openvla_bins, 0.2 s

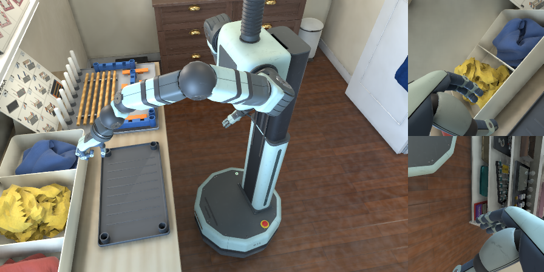R 171 -82 1830, -4 17 98, -85 51 -12, 81, tips 13 -10 103, 18 89 104, 3 90 105, -11 90 102. L -358 63 994, 0 68 73, 99 -8 7, 38, tips 13 -14 104, 20 -65 105, 5 -65 105, -9 -34 56. Base. Camera 1854, 0 -67 -74

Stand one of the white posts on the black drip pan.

129 128 127 128 128 128 255 128 128 128 128 128 128 128 128 128 128 128 128 130 129 126 129 128 128 120 128 128 128 128 128 128 128 128 128 128 128 128 134 118 123
